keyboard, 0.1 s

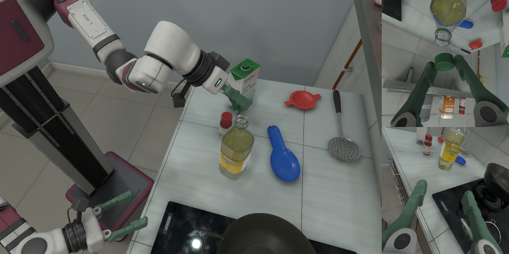R -173 595 188, 79 33 52, 57 -9 -82, 68. L 86 412 379, 67 74 4, -41 33 85, 35. Camera 742, -4 81 59, 100 5 0

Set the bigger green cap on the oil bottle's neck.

L> d1 f8 s2 x34
